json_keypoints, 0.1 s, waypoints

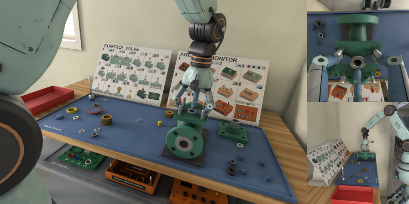R 410 -197 990, -1 0 -100, 49 87 0, 32, tips 0 -25 132, 21 12 133, -20 11 133. Base. Camera -106 -242 1238, 86 30 -41, 36 -93 6
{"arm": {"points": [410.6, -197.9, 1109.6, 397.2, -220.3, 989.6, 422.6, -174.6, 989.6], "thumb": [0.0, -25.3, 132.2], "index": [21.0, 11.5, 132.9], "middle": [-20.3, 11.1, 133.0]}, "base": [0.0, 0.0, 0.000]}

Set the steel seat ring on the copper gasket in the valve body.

{"arm": {"points": [410.6, -197.9, 1110.4, 395.7, -222.9, 990.4, 424.0, -172.1, 990.4], "thumb": [0.0, -29.3, 132.2], "index": [24.0, 13.5, 133.0], "middle": [-23.3, 13.1, 133.0]}, "base": [0.3, 0.1, 0.000]}
